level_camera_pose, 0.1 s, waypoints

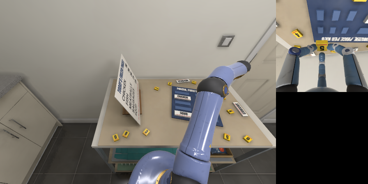R 551 561 596, 8 92 38, -75 -19 63, 24, tips 0 -24 146, 21 12 146, -10 6 142. Base. Camera 682, 0 71 70, 100 0 0
R638640399508592538425481563024t500500500i500500500m500500500 B500500500

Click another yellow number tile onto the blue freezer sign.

R640655400508592539425480563008t500507497i491490495 B500501500
